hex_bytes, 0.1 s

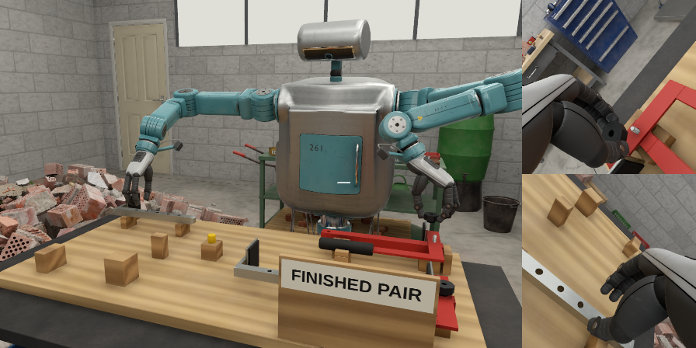R -350 325 1136, 0 100 0, -34 0 -94, 36, tips 15 22 124, 21 72 125, 4 73 125. L 398 293 894, -1 100 0, -85 -1 53, 26, tips 15 -25 124, 21 -66 125, 4 -67 125. Base. Camera 1222, 0 22 98, 100 0 0

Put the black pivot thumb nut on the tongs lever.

800800800800800800A028008008008008008008008008007FF7F185B80B7F47E6E37800800800800800800800800800800800800
